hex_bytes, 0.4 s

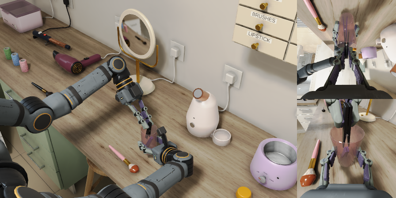R -4 858 843, -46 37 81, 87 0 50, 56. L -12 767 848, 49 72 -50, 71 1 70, 10. Camera 902, 0 61 79, 100 1 0

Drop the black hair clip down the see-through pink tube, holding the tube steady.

8008008008008008008AC80B8047FC8028047FD879
